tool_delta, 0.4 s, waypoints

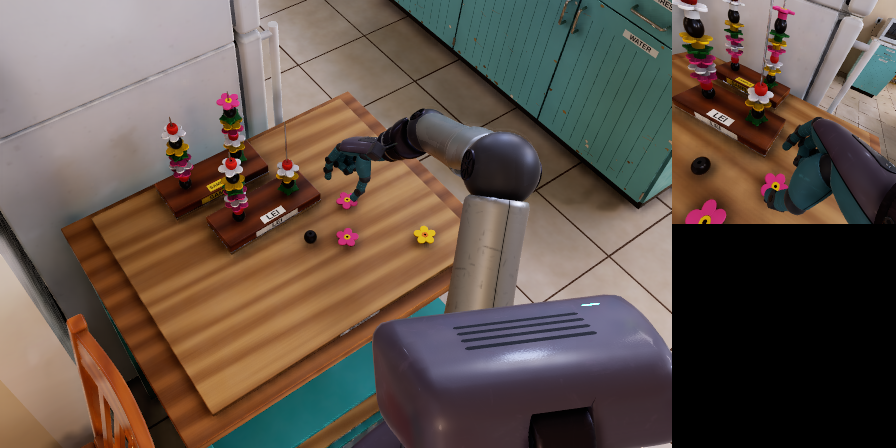R 36 1073 880, -29 93 -24, -70 -4 71, 38, tips 15 10 124, 15 83 125, 6 44 74, -10 40 66, -21 40 59. Base. Camera 1141, 2 81 59, 100 -2 0

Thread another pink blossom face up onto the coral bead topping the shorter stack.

R487486514500500499499t500500500i500500500m500500500l500499501
